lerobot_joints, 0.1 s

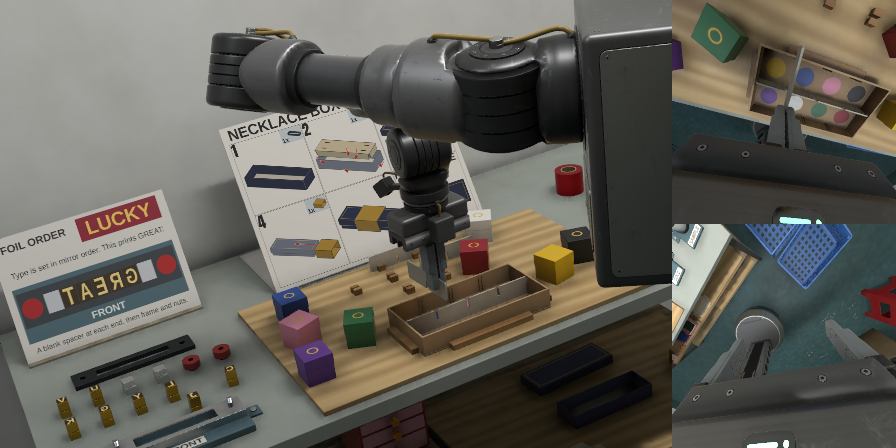R joints -31 134 41 115 -73 33 147, 444 -388 381, 0 0 -100, 0 -100 0, 110. L joints 95 64 -118 129 -70 -13 10, 355 393 100, 0 0 -100, 61 -79 0, 2. Torso joints 783. Base. Camera -1021 213 832, 89 20 -41, 15 -98 -16
{"right_j1.pos": -31.3, "right_j2.pos": 134.3, "right_j3.pos": 40.7, "right_j4.pos": 114.7, "right_j5.pos": -73.0, "right_j6.pos": 33.0, "right_j7.pos": 146.9, "right_grip.pos": 100, "left_j1.pos": 94.8, "left_j2.pos": 64.1, "left_j3.pos": -118.5, "left_j4.pos": 129.3, "left_j5.pos": -69.8, "left_j6.pos": -13.2, "left_j7.pos": 10.1, "left_grip.pos": 1, "t1.pos": 783.2, "forward.pos": 0.0, "left.pos": 0.0, "turn_left.pos": 0.0}

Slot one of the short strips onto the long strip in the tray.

{"right_j1.pos": -31.3, "right_j2.pos": 134.4, "right_j3.pos": 41.0, "right_j4.pos": 114.4, "right_j5.pos": -73.4, "right_j6.pos": 33.3, "right_j7.pos": 146.6, "right_grip.pos": 100, "left_j1.pos": 92.8, "left_j2.pos": 63.0, "left_j3.pos": -121.0, "left_j4.pos": 130.0, "left_j5.pos": -66.8, "left_j6.pos": -16.8, "left_j7.pos": 7.0, "left_grip.pos": 0, "t1.pos": 780.6, "forward.pos": -0.1, "left.pos": 0.0, "turn_left.pos": 0.0}
